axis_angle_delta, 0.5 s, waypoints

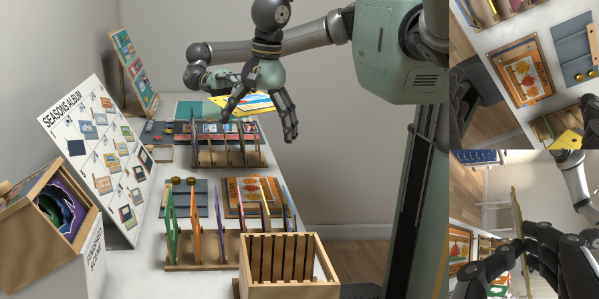R 469 3 212, -54 84 0, 0 0 100, 0, tips 0 -8 144, 23 5 146, 0 5 146, -23 6 146. L 476 254 198, 7 -5 -100, 87 -48 8, 126, tips 0 78 143, 23 -76 145, 0 -79 144, -23 -76 145. Base. Camera 628 1124 471, -9 -93 -35, -100 9 1

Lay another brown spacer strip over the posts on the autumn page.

right position: 0.0 0.0 0.0; rotation: 0.96 -0.01 -0.28 0.1; thumb: 0.0 2.6 -1.5; index: 0.0 -1.8 -0.9; middle: 0.0 -2.3 -1.4; ring: 0.0 -1.5 -0.8
left position: 1.7 -9.2 4.3; rotation: -0.09 -0.15 -0.98 19.3; thumb: 0.0 0.0 0.0; index: 0.0 0.0 0.0; middle: 0.0 0.2 0.2; ring: 0.0 -0.1 0.0
base: 0.0 0.0 0.0
